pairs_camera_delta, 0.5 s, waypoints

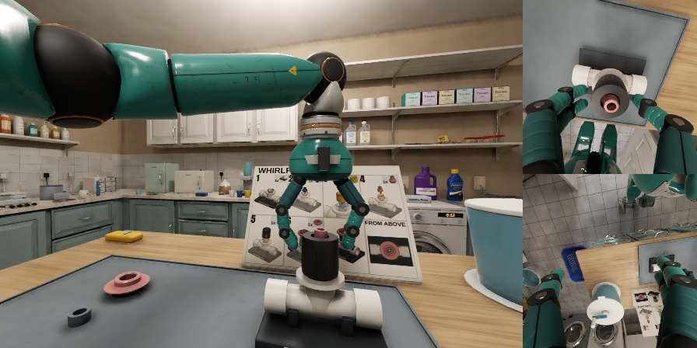R 355 -238 2, 0 100 3, -94 -1 34, 126, tips 0 -75 146, 12 74 147, -12 74 147. L 87 96 337, 0 100 3, 99 0 -12, 64, tips 0 41 146, 12 -39 147, -12 -40 147. Base. Head 20 1. Camera 255, 0 -100 -2

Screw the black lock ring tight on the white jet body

R: position x=+0 y=+0 z=+0 | L: position x=+0 y=+0 z=-1 rotation rx=+0.0 ry=-63.3 rz=-1.7 grip=+1 thumb thumb_x=+0 thumb_y=+0 thumb_z=+0 index index_x=+0 index_y=+0 index_z=+0 middle middle_x=+0 middle_y=+0 middle_z=+0 | base forward=+0 left=+0 turn_left=+0.0 | head pan=-0.1 tilt=+0.0
